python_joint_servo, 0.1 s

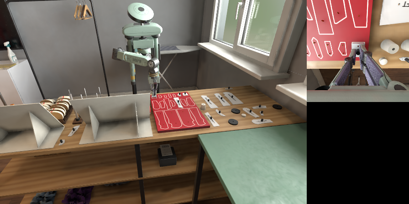R joints 47 108 -92 103 -72 85 53, 720 46 55, 0 -1 -100, 2 -100 1, 9. Torso joints 553. Base. Camera 1950 -54 666, -87 6 -49, 9 100 -4
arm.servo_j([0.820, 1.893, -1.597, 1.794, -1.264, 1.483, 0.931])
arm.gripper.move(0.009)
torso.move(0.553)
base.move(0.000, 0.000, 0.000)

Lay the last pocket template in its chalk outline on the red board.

arm.servo_j([0.821, 1.888, -1.604, 1.799, -1.271, 1.476, 0.933])
arm.gripper.move(0.000)
